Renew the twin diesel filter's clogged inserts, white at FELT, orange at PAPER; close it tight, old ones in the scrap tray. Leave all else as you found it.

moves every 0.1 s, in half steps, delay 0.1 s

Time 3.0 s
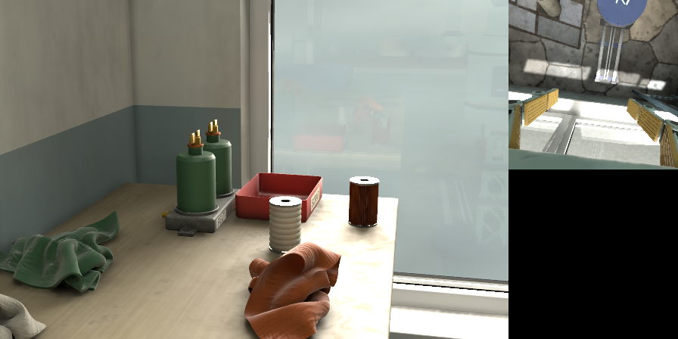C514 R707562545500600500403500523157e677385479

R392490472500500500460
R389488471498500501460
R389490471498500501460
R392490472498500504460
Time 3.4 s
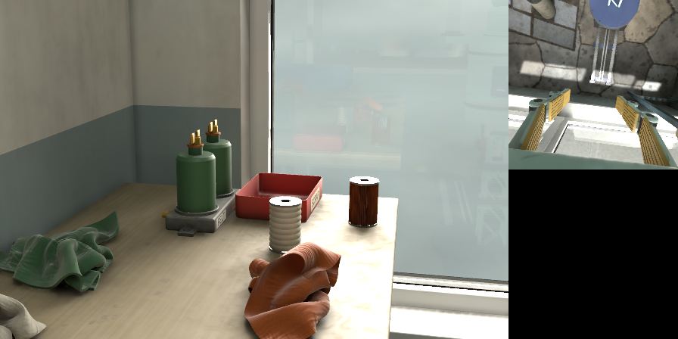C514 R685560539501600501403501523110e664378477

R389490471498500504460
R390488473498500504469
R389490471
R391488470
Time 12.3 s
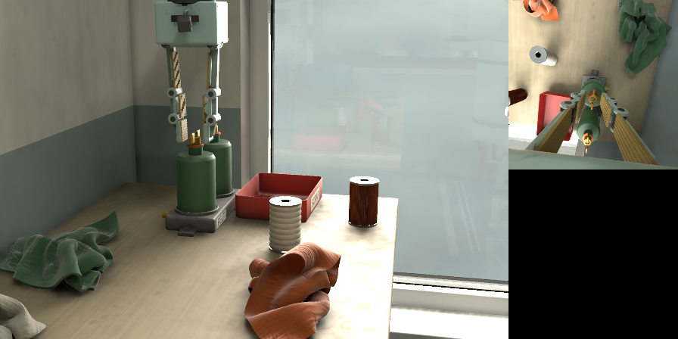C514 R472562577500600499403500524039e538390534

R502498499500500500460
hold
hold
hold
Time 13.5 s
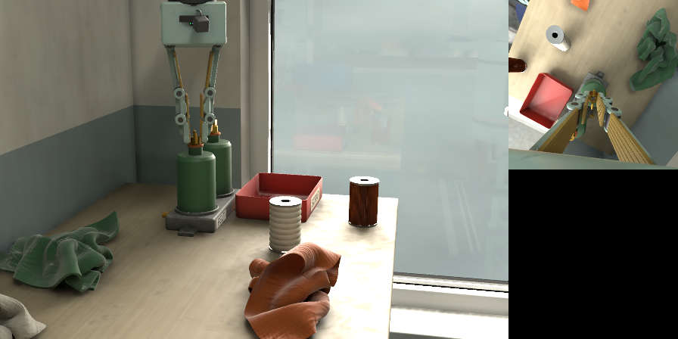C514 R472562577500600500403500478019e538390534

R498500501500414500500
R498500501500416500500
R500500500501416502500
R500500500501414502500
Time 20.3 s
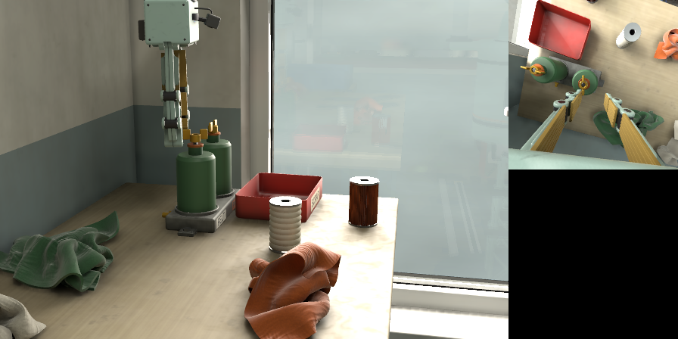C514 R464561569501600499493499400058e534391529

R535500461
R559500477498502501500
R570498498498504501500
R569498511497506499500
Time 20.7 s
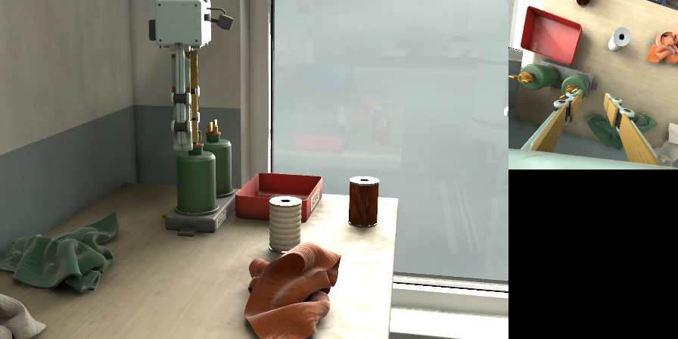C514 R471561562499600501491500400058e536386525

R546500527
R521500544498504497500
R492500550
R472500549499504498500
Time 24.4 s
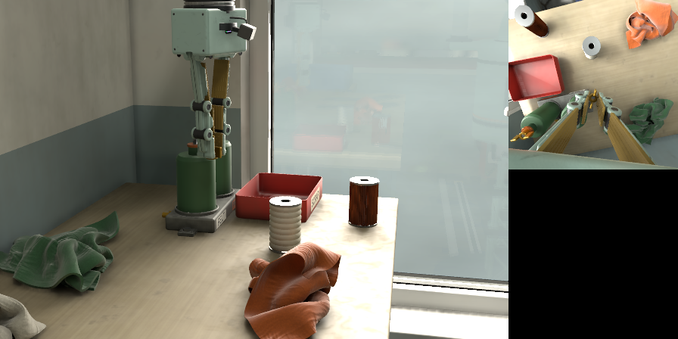C514 R482567555500600500442500419019e538383524

R512592474500534500500
R512590474500534500500
R512590474498534501500
R511586476498532501500
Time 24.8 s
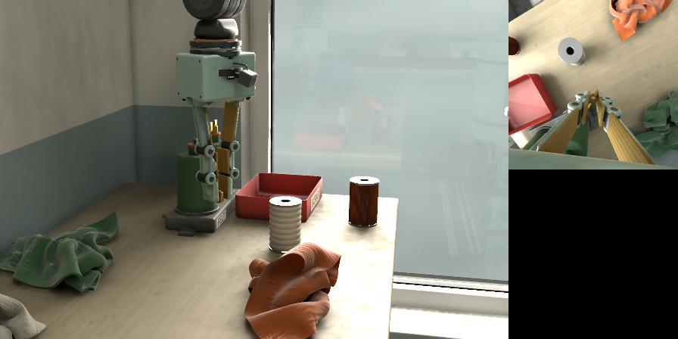C514 R485586549500600500423500436018e529395526

R506570484501526502500
R503550491501518502500
R504530495
R502518499
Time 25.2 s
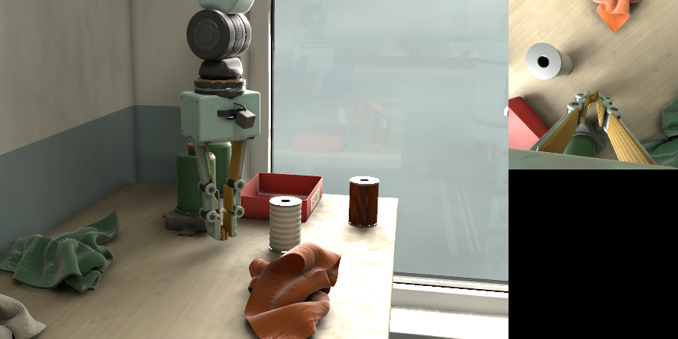C514 R486601546500600500413500452018e522405527

R500508500
hold
hold
hold
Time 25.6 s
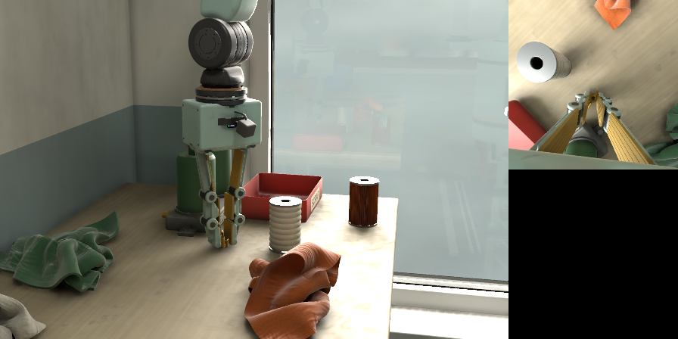C514 R486603545500600500412500452018e521407528

R500500500500500500513
hold
hold
hold
hold
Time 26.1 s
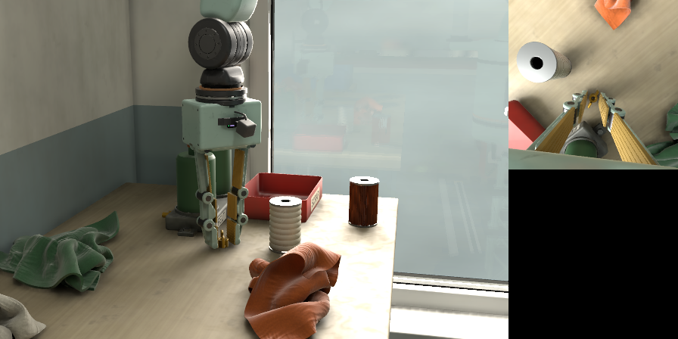C514 R486603545500600500412500452031e521407528

hold
R500486500500500500540
R500462500500500500540
R499434506500506500540
R494414516499518498540
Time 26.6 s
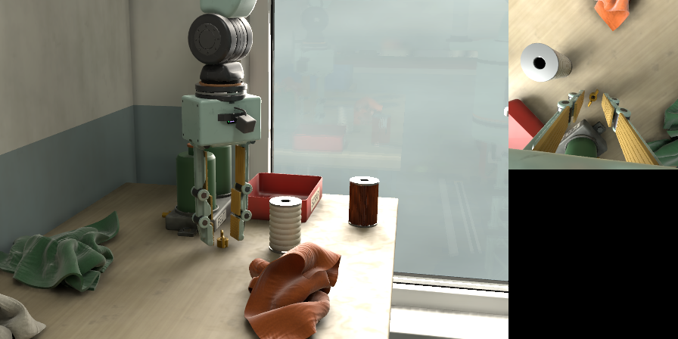C514 R486600545499600500412499452054e523404527

R490404525499528498531
R486402530499534498500
R484404534499536498500
R482404538499536498500
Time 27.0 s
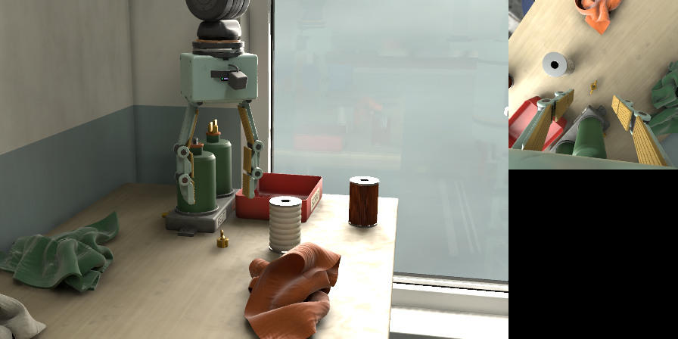C514 R485581550499600500405499468099e532391525

R480412546499536498500
R474424559500536500500
R467444574500534500500
R464460580499534498500
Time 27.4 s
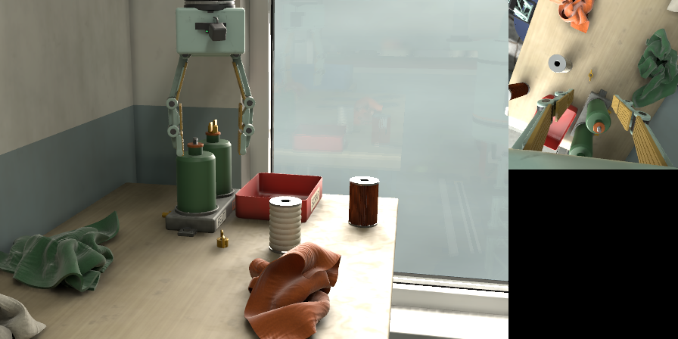C514 R480563559499600499400499493099e540382525

R466490577499534498500
R470532564502532499500
R480568543503526501500
R490590521
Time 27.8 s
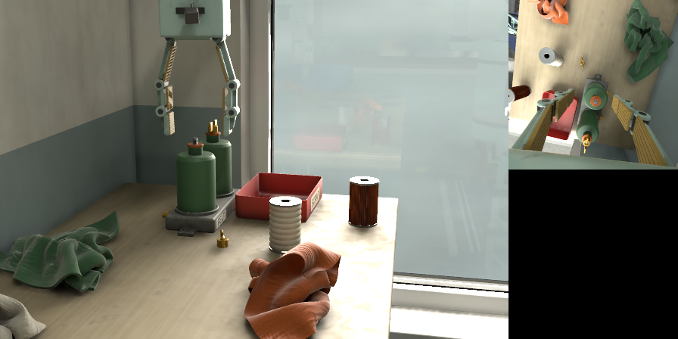C514 R474560574501600498402501517099e539388533

R498586504
R500564500
R502534499
R502514499
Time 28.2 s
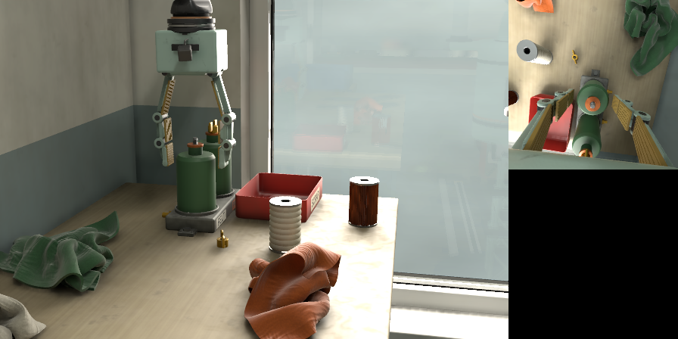C514 R472576577501600499403501523100e533399538

hold
hold
hold
R500500500500502500460
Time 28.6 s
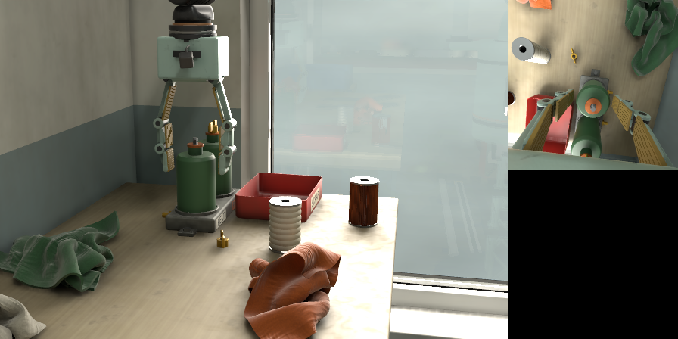C514 R472578577500600499403500523099e532399538

R500500500500502500460
R500500500500500500460
R500500500500500500460
R500500500500500500490
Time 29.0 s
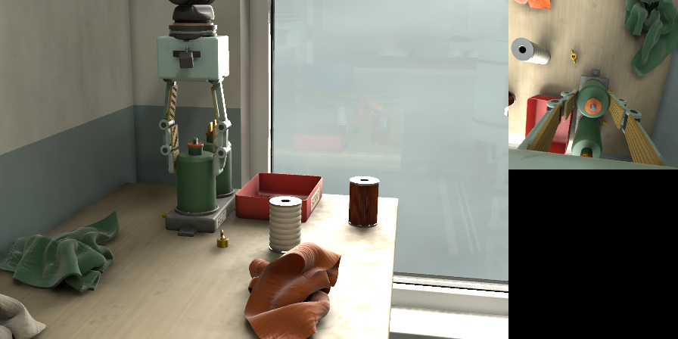C514 R472578577500600499403500523076e532399538

R500500500500500500490
R500488500500500500490
R500466500
R500434500
R500406500
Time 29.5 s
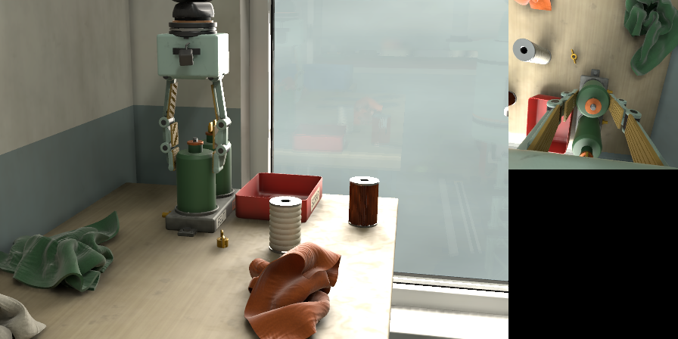C514 R472575577500600499403500524076e534398537

R498392501
R498390501
R499396498
R498400489
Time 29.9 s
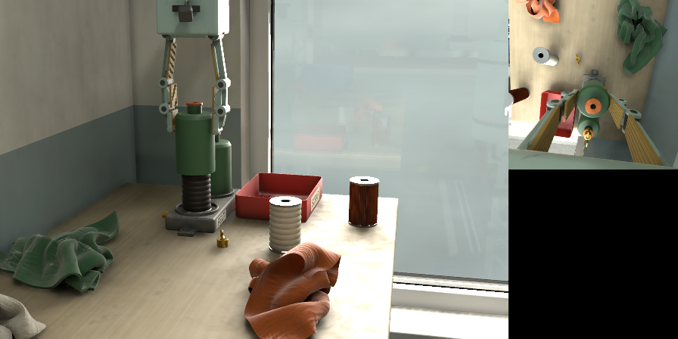C514 R472555577499600500403499524076e541385532

R491416470
R481442441
R475478421
R475508416
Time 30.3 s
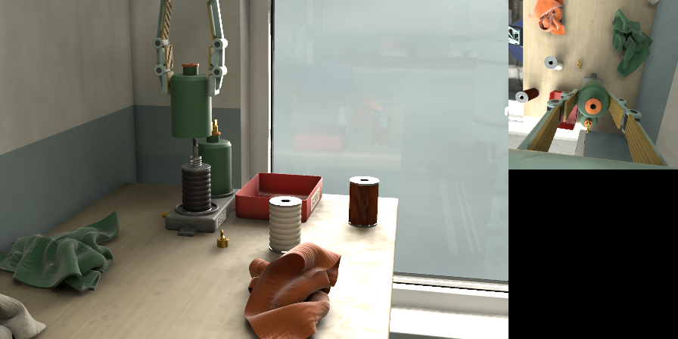C514 R471538571499600499403500524076e547376524

R478540429
R483572444
R485590455
R487596458
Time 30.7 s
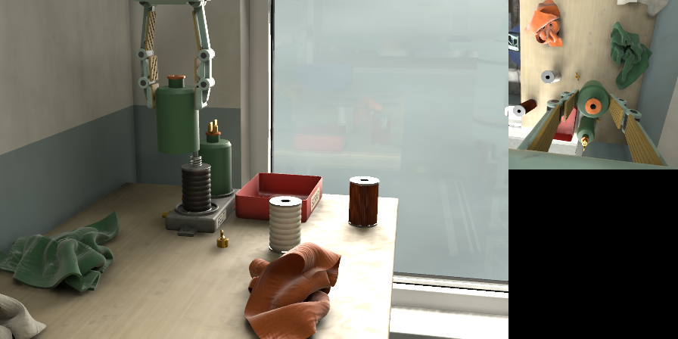C514 R466545556501600500403501524076e541378517

R487594458
R489594457
R490594459
R491590463
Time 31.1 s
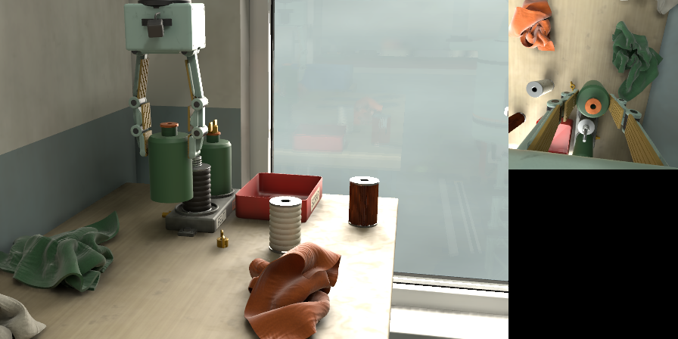C514 R463565547501600500403501524076e530389516

R492576472
R495558484
R497538492
R501522497
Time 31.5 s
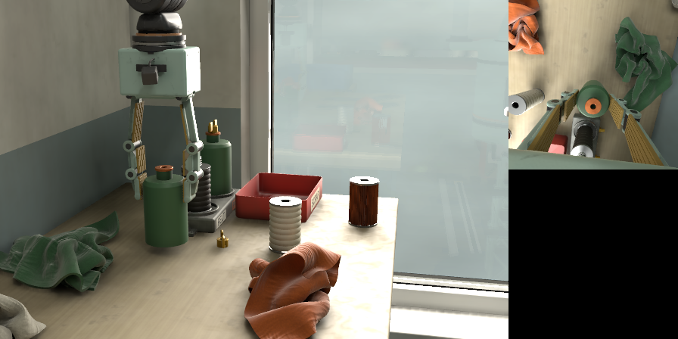C514 R461582541501600500403501524076e521399516

R500510500
hold
hold
R500500500500500500512
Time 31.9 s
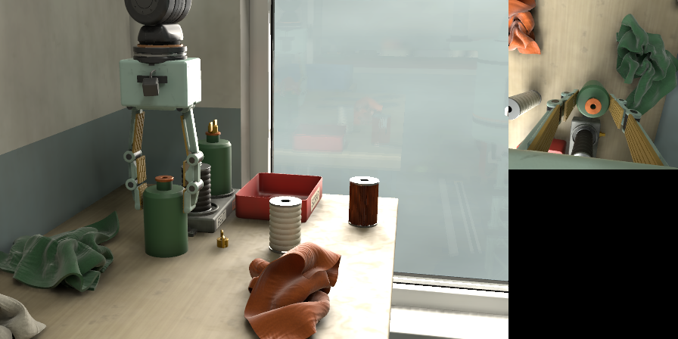C514 R461585541500600499403500524076e520401517

hold
hold
hold
hold
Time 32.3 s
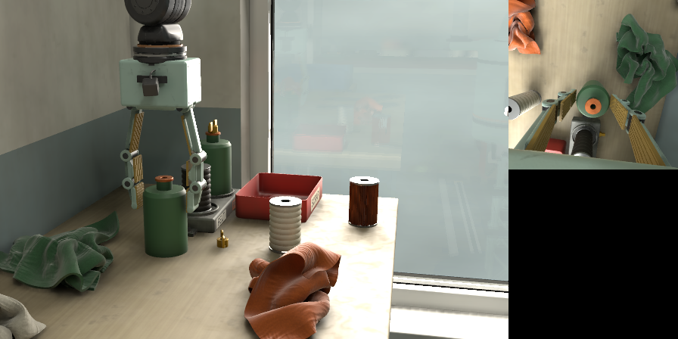C514 R461585541500600499403500524088e520401517

hold
R500496500
R500476500
R500452500500500500492
R502424503
R505414511
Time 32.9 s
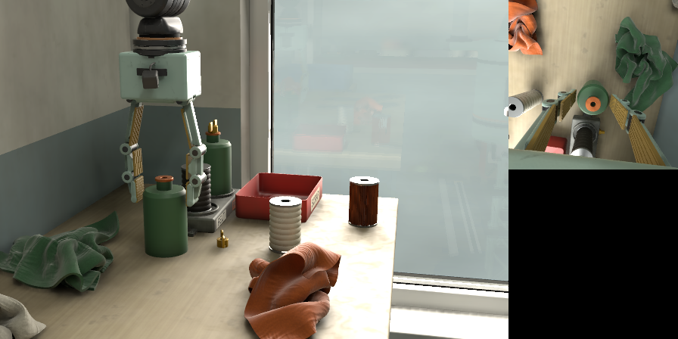C514 R461580541500600499403500524088e522398516

R511424536
R520448561
R525476586
R529490598
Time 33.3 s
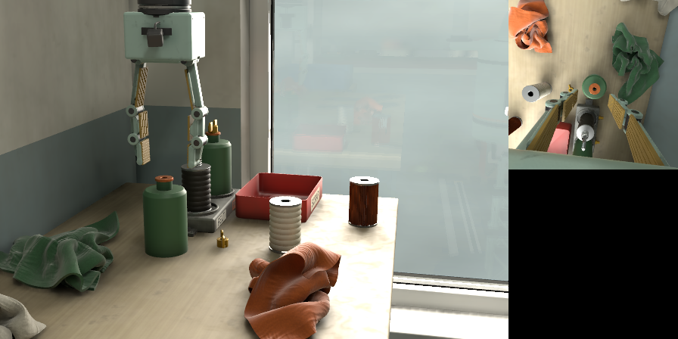C514 R463565547499600500403499524080e530388517

R530498602
R530504599
R525520586
R522544567
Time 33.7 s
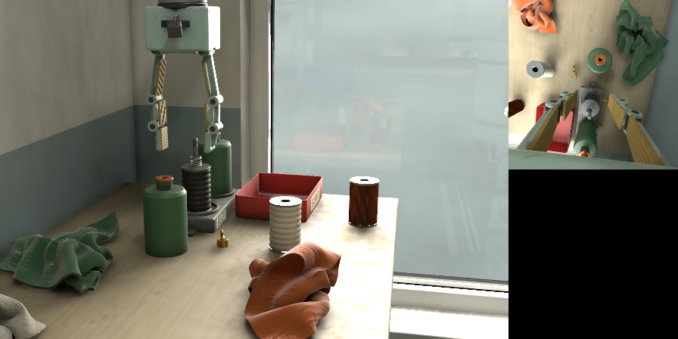C514 R469564568500600498403500523080e536390529

R512568537
R505578511
R500568500
R499546498
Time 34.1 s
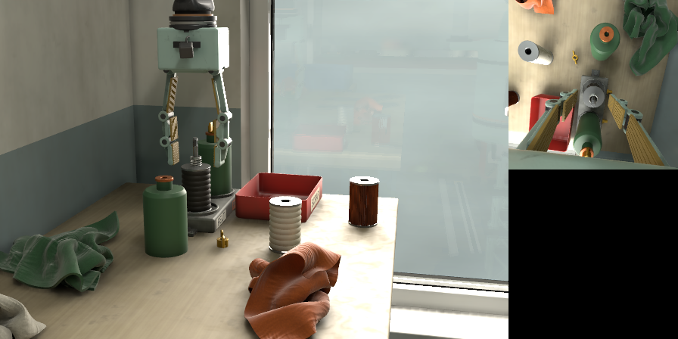C514 R472576577500600498403501524080e533399538

R500520500
hold
hold
hold
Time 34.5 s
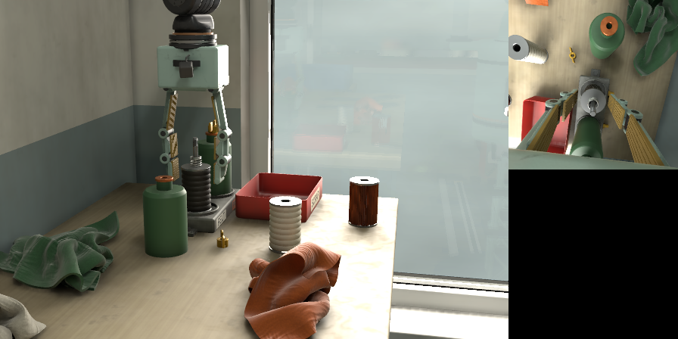C514 R472582577500600499403500524080e531402539

R499500498500500500473
hold
R500500500
hold
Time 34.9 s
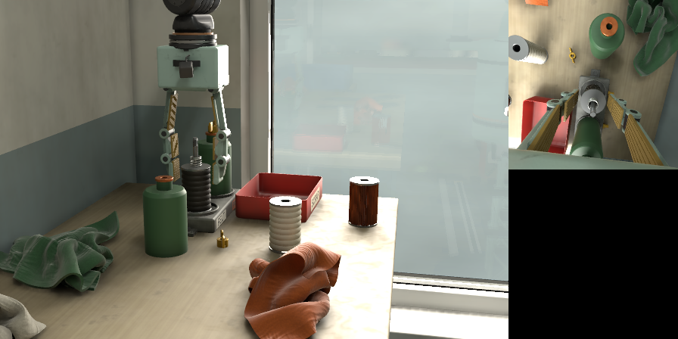C514 R472582577500600499403500524070e531402539

hold
hold
R500496500500500500495
R500476500
R500450500
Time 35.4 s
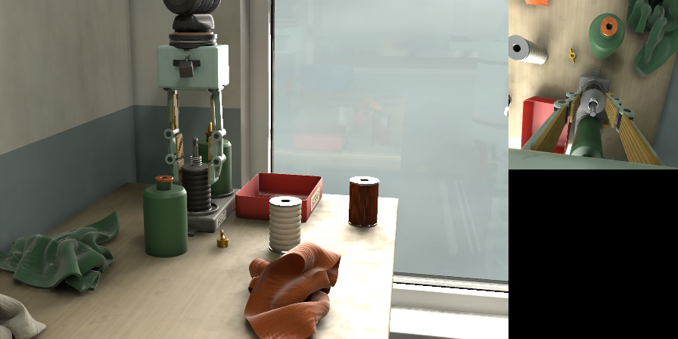C514 R472581577500600499403500524057e531402539

R500420500
R500400500
R500390500
R501390502
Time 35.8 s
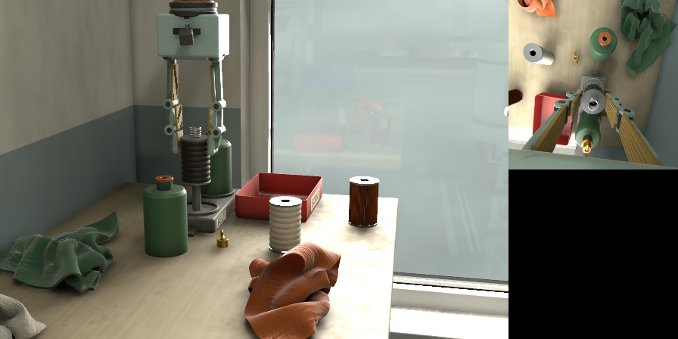C514 R472564577499600500403499524057e537393535

R499392503
R502396503
R514408510
R530428524
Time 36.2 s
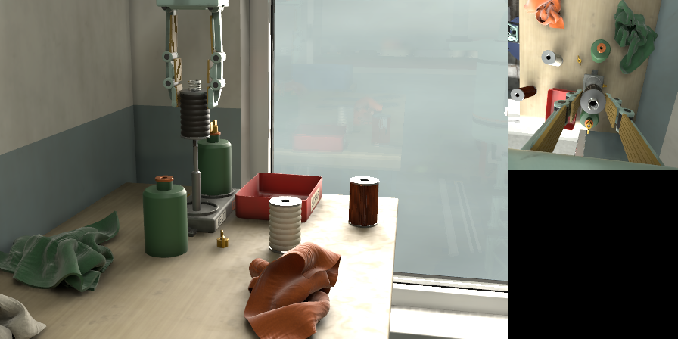C514 R473542577500600499403500524057e545380530

R548466541
R561502551
R567538557
R569554556
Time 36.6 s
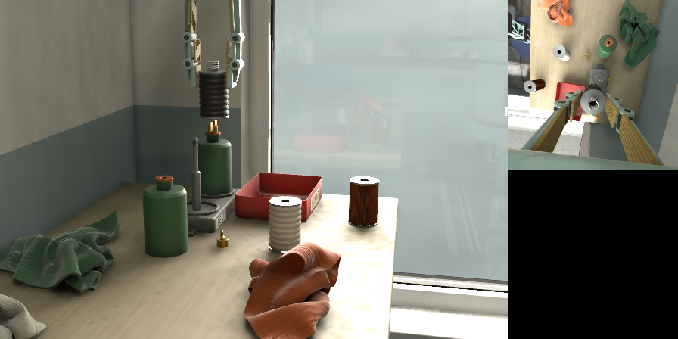C514 R483537586499600499403500524057e553375532

R569560556
R569560556
R568562554
R566568551
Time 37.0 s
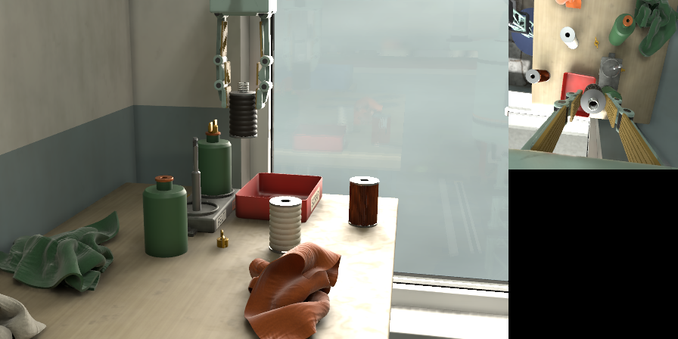C514 R497550597499600498403500524057e557379543

R563570550
R560570549
R559566548
R555560541
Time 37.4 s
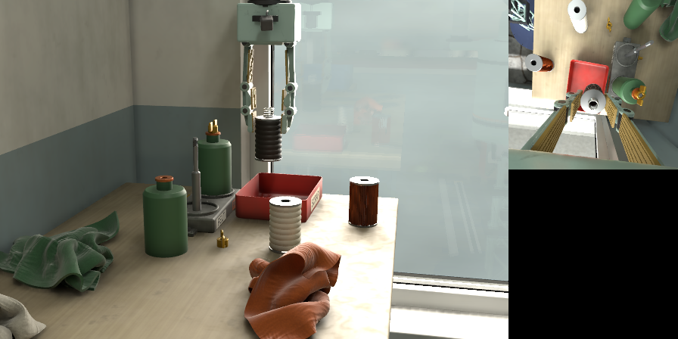C514 R510565608500600498403500524057e560386554

R539544532
R526528522
R511512510
R504502502
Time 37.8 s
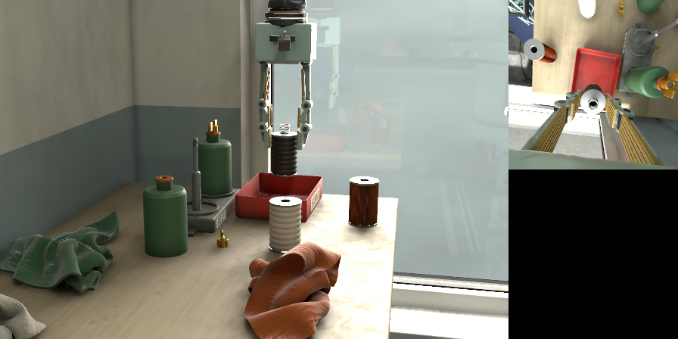C514 R518573614500600498403500524057e562392563

hold
hold
R499516498
R499536498
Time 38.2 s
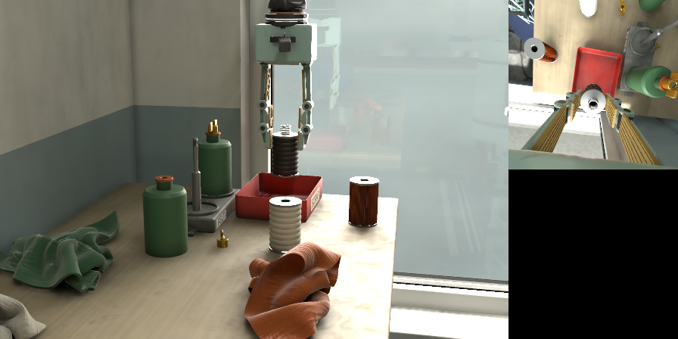C514 R518573614500600499403500524057e562392563

R498554497
R500560496
R500550496
R499536498
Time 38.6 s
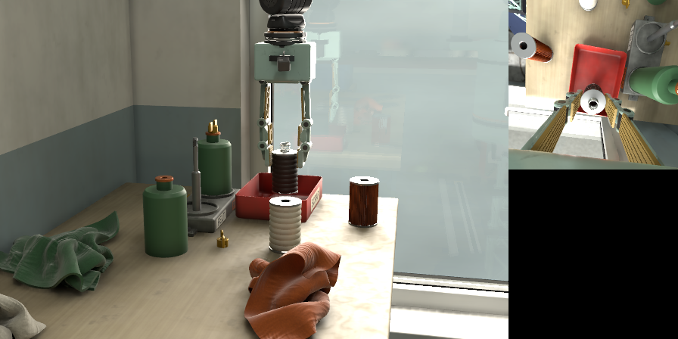C514 R518584613500600499403501524057e558399566

R500518500
R500512500
hold
hold
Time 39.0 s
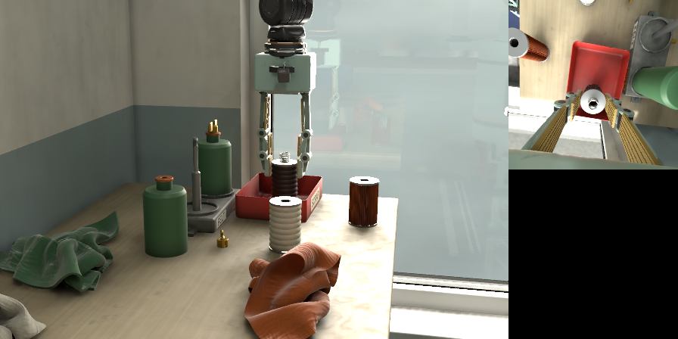C514 R518588613500600499403500524057e557402568

R500504500500500500512
hold
hold
hold
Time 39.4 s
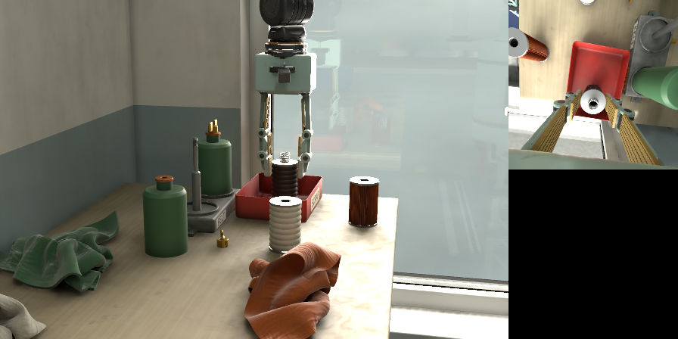C514 R518589613500600499403500524065e557402568

R500496500
R500482500
R502468499
R502462499
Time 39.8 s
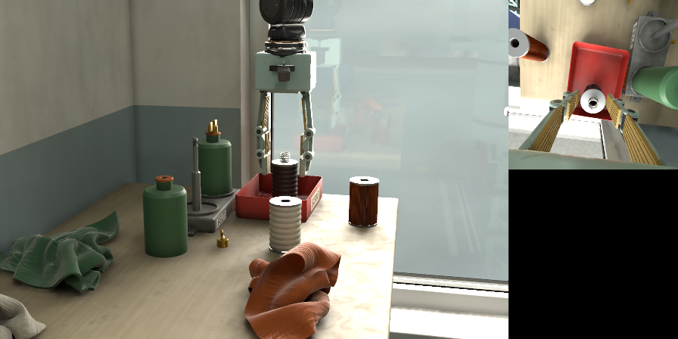C514 R518587613500600499403500524069e557402568

R500466500
R500476500
R500486500
R500494500
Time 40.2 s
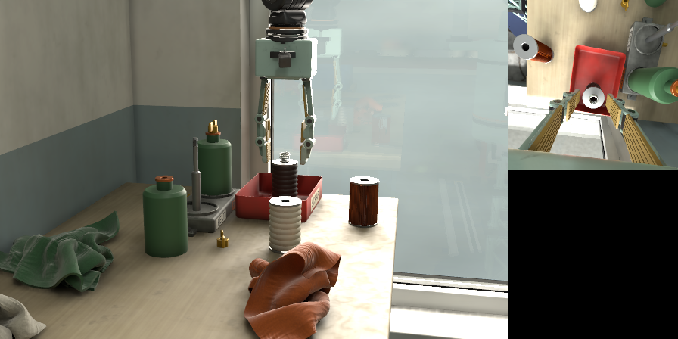C514 R518580613500600499403500524069e559397565

hold
hold
R500498500500500500460
R500500500500500500460
R500500500500500500460
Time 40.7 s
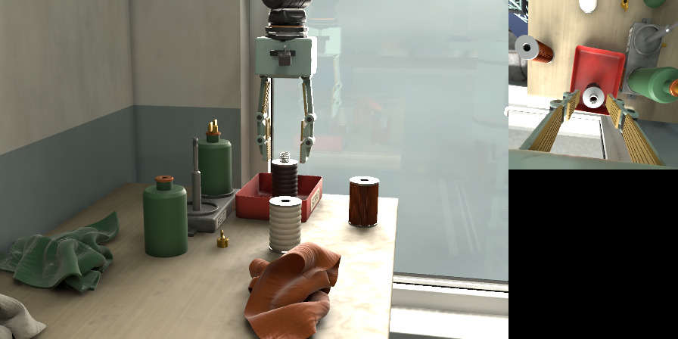C514 R518580613500600499403500524064e559396565

R500500500500500500460
hold
hold
hold
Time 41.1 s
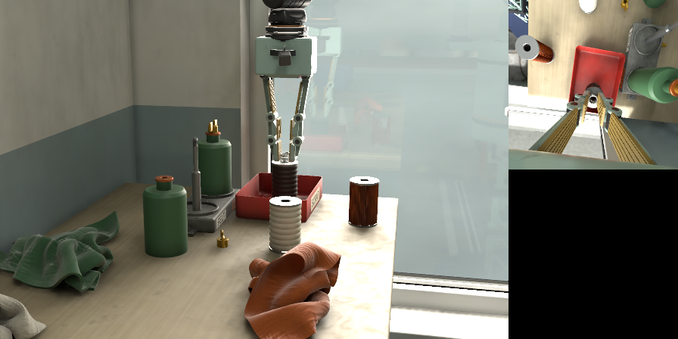C514 R518580613500600499403500524021e559396565

hold
R499488498500500500495
R498464497
R499448479
R499448453
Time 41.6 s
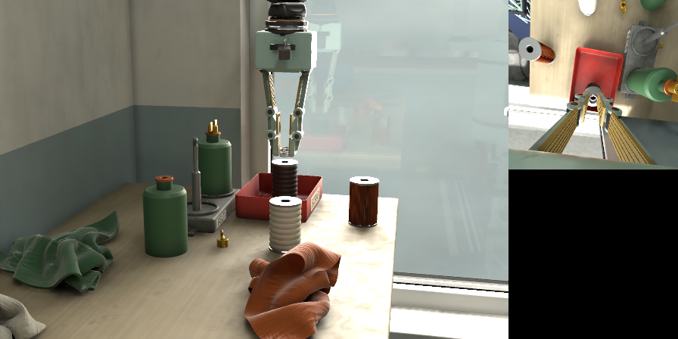C514 R518575612499600500403500524021e560394563

R496468424
R497490402
R495508392
R493516388
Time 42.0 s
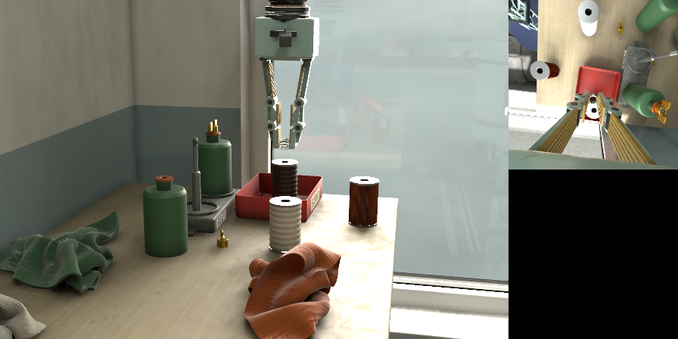C514 R517570596499600501403499524021e560384553

R493514388
R495514389
R495514389
R495512389
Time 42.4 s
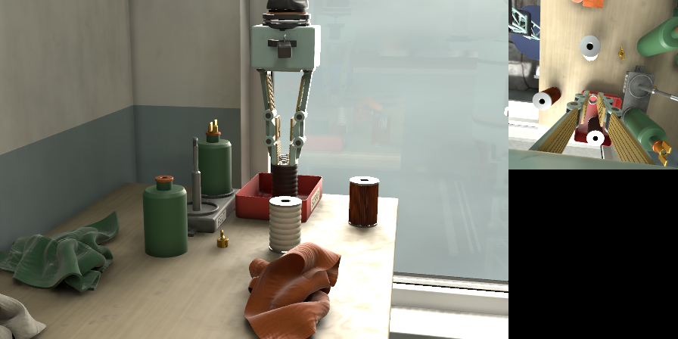C514 R516573572500600501403499524021e554381542

R495514392
R495512396
R495512411
R496508431
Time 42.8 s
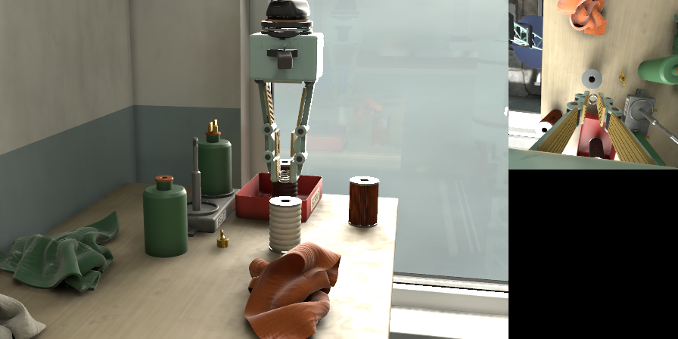C514 R515576550500600501403499524021e547379530

R498506456
R498504475
R499502487
R500502493
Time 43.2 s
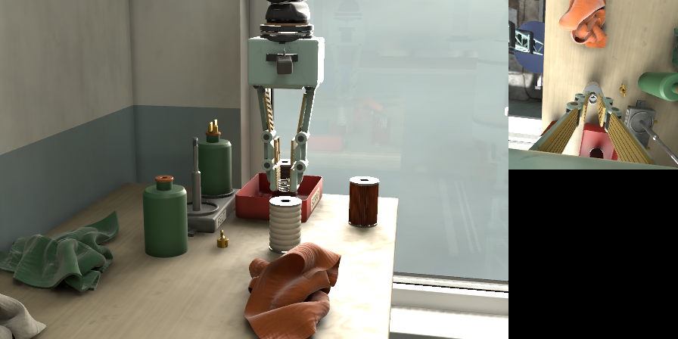C514 R514577542500600500403500524021e544379525

R501500497
hold
hold
R500510500
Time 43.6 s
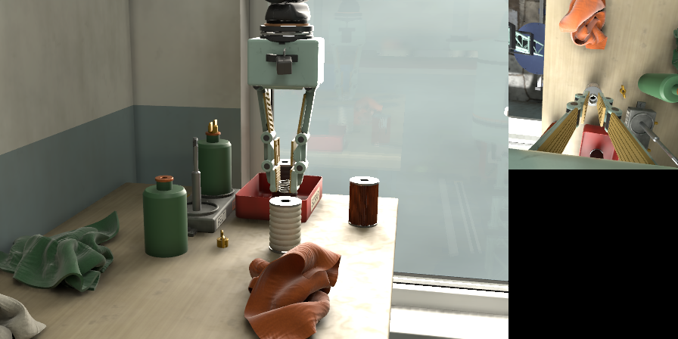C514 R514577541500600499403500524021e543379524

R503520501
R503522501
R502514499
hold
